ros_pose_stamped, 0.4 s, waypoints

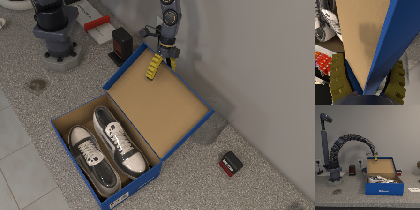R 430 -221 1136, -6 -42 -91, 67 66 -35, 65. Camera 436 -775 1733, 0 59 -81, 99 11 8
pose: {position: {x: 0.4301, y: -0.2212, z: 1.1358}, orientation: {x: 0.355, y: 0.910, z: -0.210, w: 0.049}}
gripper: {position: 0.0652}

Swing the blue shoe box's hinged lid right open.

pose: {position: {x: 0.4373, y: -0.2145, z: 1.1207}, orientation: {x: 0.353, y: 0.909, z: -0.220, w: 0.041}}
gripper: {position: 0.0637}
